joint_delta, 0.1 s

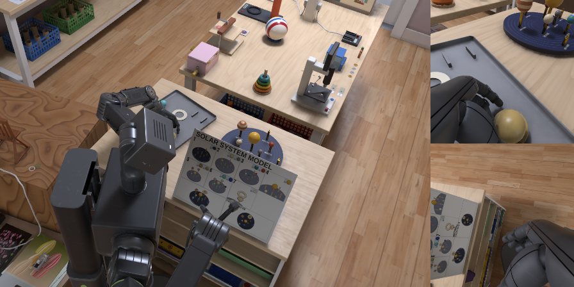R joints -14 119 60 133 -32 67 -62, 269 -84 458, -30 83 -47, 54 -26 -80, 81, tips 13 -10 103, 18 89 104, 3 90 105, -11 90 102, -24 88 86. L joints 107 134 -129 67 137 -63 -35, 93 620 31, 19 -65 -74, -80 -54 26, 42, tips 13 -2 105, 13 -76 105, 5 -37 62, -8 -33 55, -18 -33 50. Torso joints 715. Base. Camera 207 -700 1444, 5 67 -74, 99 4 10

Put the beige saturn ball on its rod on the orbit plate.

R501501501498502502500500t500500500i500500500m500500500r500500500l500500500 L496499494509497508509495t500496500i500505500m500500500r500500500l500501500 T499 B500500500
